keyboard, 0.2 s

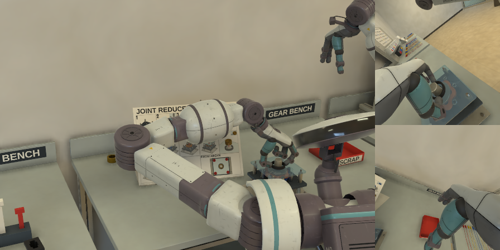R 550 500 1776, 0 100 0, -14 0 99, 119, tips 21 -13 152, 30 130 154, 6 130 155. L 351 851 1621, 2 100 -1, -97 2 -25, 29, tips 24 -25 134, 24 -92 136, 9 -56 78. Base. Camera 959, 1 39 92, 100 -2 0

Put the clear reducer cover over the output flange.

L> f1 x3 thumb -2 6 2 index -1 -6 3
